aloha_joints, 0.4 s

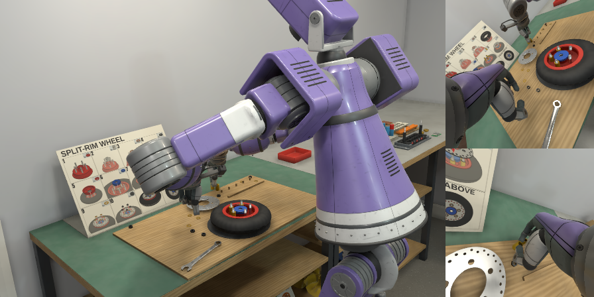R joints 66 10 -69 55 15 -75 87, 597 -102 44, 0 0 -100, 80 -60 0, 3, tips 18 33 106, 19 58 108, 7 44 68, -10 40 60. L joints 55 73 -75 129 35 -44 41, 357 196 122, 0 0 -100, -86 50 0, 13, tips 17 -27 107, 17 -67 108, 7 -44 74, -10 -40 66. Torso joints 516. Base. Camera -591 967 709, 69 -65 -31, -70 -71 -5
[0.960, 1.272, -1.310, 2.256, 0.606, -0.769, 0.723, 0.14, 0.017, -0.027, 0.107, 0.017, -0.067, 0.108, 0.007, -0.044, 0.074, -0.010, -0.040, 0.066, 1.151, 0.168, -1.200, 0.953, 0.257, -1.306, 1.526, 0.03, 0.018, 0.033, 0.106, 0.019, 0.058, 0.108, 0.007, 0.044, 0.068, -0.010, 0.040, 0.060, 0.516, 0.000, 0.000, 0.000]

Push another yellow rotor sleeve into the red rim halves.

[0.959, 1.270, -1.311, 2.253, 0.606, -0.769, 0.722, 0.14, 0.017, -0.027, 0.107, 0.018, -0.066, 0.108, 0.007, -0.044, 0.074, -0.010, -0.040, 0.065, 1.051, 0.339, -1.239, 1.480, 0.231, -1.561, 1.602, 0.00, 0.018, 0.040, 0.103, 0.020, 0.051, 0.104, 0.007, 0.044, 0.064, -0.010, 0.041, 0.058, 0.516, 0.000, 0.000, 0.000]
